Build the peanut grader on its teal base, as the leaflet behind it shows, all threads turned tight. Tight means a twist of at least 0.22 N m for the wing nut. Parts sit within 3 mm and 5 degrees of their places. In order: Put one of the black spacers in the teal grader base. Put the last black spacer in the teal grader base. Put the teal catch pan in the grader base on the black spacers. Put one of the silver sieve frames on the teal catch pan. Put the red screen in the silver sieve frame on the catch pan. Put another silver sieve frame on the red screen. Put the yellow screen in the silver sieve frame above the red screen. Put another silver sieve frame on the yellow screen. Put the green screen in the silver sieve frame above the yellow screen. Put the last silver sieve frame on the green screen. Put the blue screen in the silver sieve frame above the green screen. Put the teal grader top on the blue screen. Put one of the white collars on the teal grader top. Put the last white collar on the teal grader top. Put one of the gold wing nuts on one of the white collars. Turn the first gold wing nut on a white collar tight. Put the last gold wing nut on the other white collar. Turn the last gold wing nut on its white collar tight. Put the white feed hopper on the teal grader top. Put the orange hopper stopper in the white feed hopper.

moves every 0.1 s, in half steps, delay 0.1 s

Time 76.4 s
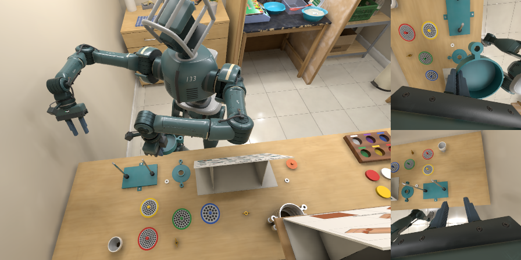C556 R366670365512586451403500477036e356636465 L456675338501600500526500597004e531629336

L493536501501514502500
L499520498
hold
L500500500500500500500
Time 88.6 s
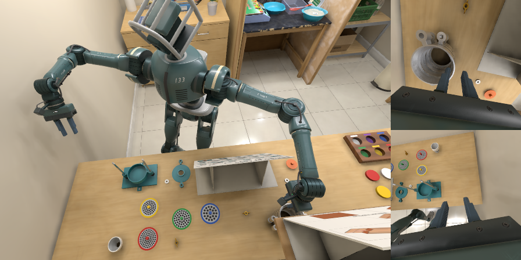C556 R354670365511586451402500478036e344636465 L591717296500600500491500600026e592651370

L504526496
L503530497
L501524499
L500514500
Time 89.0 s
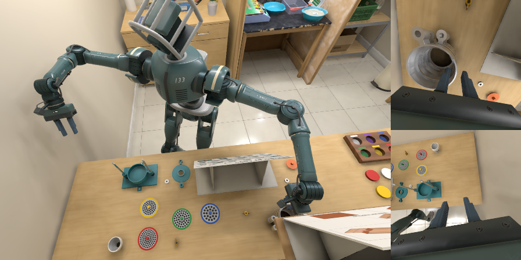C556 R354670365511586451402500478036e344636465 L592723295500600500491500600026e591652368

L500506500
hold
hold
L500500500500502500474
hold
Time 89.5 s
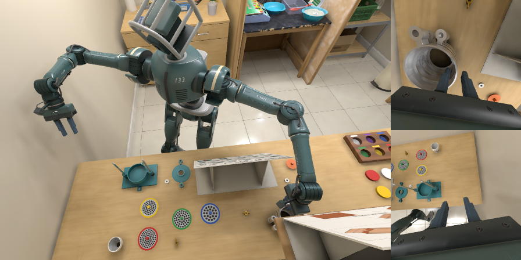C556 R354670365511586451402500478036e344636465 L592724295500600500491500600026e590652368

hold
hold
hold
hold
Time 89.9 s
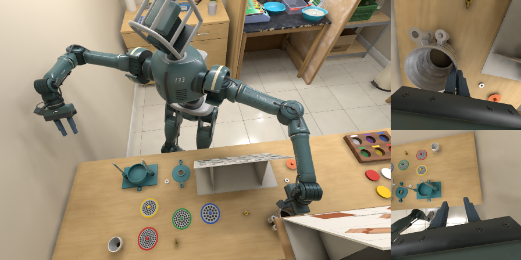C556 R354670365511586451402500478036e344636465 L592724295500600500492500600004e590652368

hold
hold
L486492499
L468482497
L438466494
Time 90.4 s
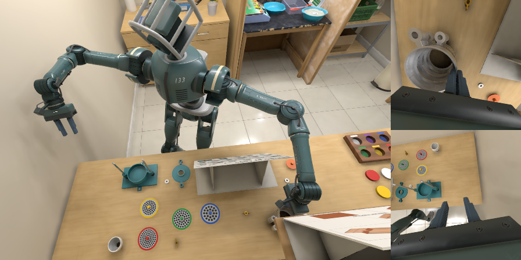C556 R354670365511586451402500478036e344636465 L590723295500600500492500600003e591652368

L414454491
L397454490500502500500
Re500502500 L390462488500504500500e480488472
L387468491500506500500
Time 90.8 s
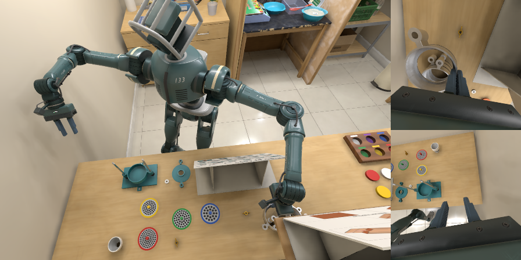C556 R354670365511586451402500478036e344636465 L570714293500600500493500600003e589651366

L387468497500508500500
L384472499500508500500
L385472501500508500500
L386474505499508501500
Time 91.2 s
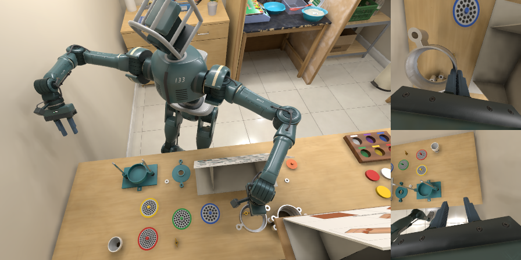C556 R354670365511586451402500478036e344637465 L545708292500600500499500600003e583649358

L383472508499508501500e455482459
L386474511500508500500
L386474514500510500500
L387476518500510500500
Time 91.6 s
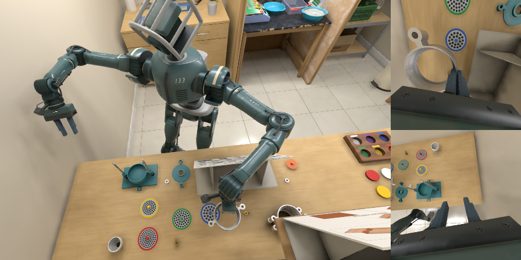C556 R353670365511586451402500478036e344637465 L519702294500600500505500600003e573646349

L385476522499510501500
L385476525499510501500
L389476527500510500500
L388476531500510500500
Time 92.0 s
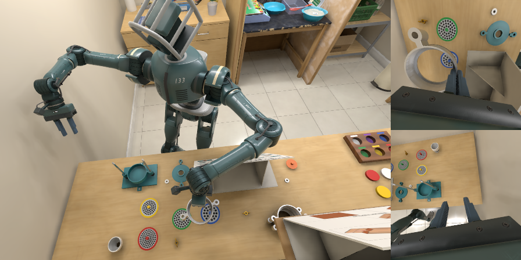C556 R354670365511586451402500478036e344637465 L494697299500600500513500599003e560644340

L389478532499510501500e423480475
L390478537499510501500
L390478542499510501500
L393480545500510500500
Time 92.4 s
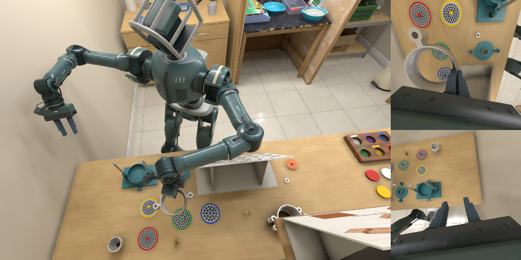C556 R354670365511586451402500478036e344637465 L469692307500600500520500598003e542640334

L394480547500508500500
L395482551499508501500
L398484554499508501500
L399484561499508501500
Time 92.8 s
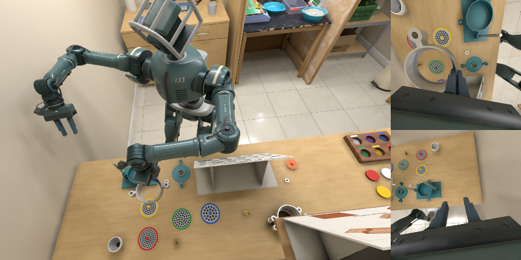C556 R354670365511586451402500478036e344637465 L446688318500600500527500596003e522637332

L403486563499508501500
L404488567499508501500e412488525
L411492569501506501500e416488529
L426500564501504501500
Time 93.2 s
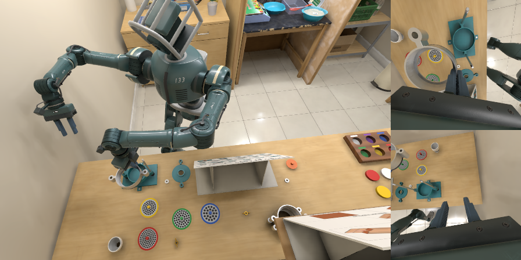C556 R354670365511586451402500478036e344637465 L424685333500600500533500595003e501635336

L442504552499504501500
L463510533
L482512519
L494508508
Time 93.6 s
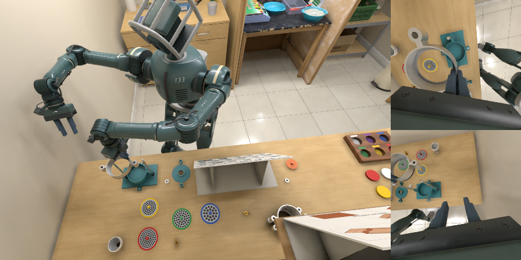C556 R353670365511586451402500478036e344637465 L413687343500600500535500594003e488635342

hold
hold
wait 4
L507506520500502500500
L515514540
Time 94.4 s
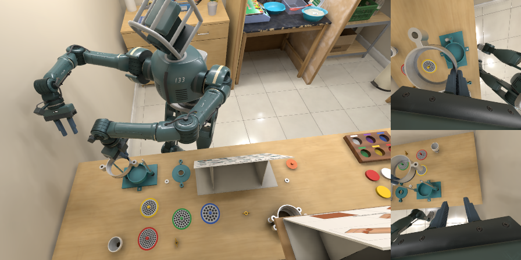C556 R353670365511586451402500478036e344637465 L413688344500600500535500594003e488636342

L517520546500504500500
L515522538500504500500
L509518522
L504514507
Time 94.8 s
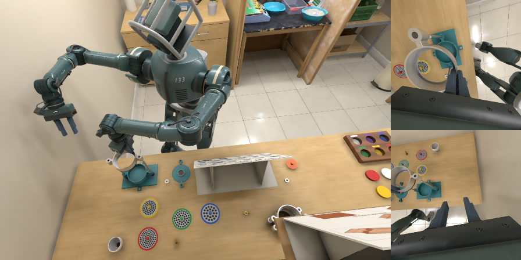C556 R354670365511586451402500478036e344637465 L416692353500600500537500593003e490637340

L500514500
L499514499
hold
hold
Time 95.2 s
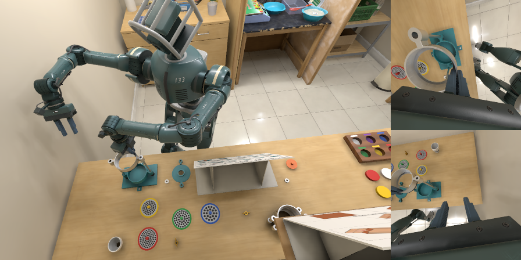C556 R354670365511586451402500478036e344637465 L416695353500600500537500593003e490638340

hold
L500512500
L500530500
L500554500
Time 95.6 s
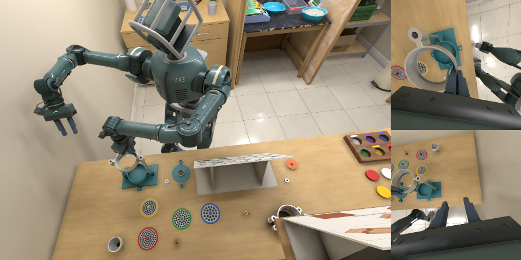C556 R354670365511586451402500478036e344637465 L416697353500600500537500593003e490639340

L500572500
L497594500503500497500
L497600500
L499576501
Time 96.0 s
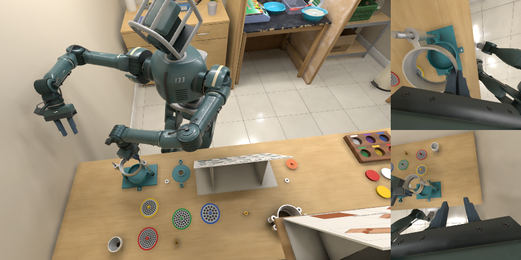C556 R353670365511586451402500478036e344637465 L416714353500600500537500593003e489646340

L500566500
L499558499
L499544499
L499526501
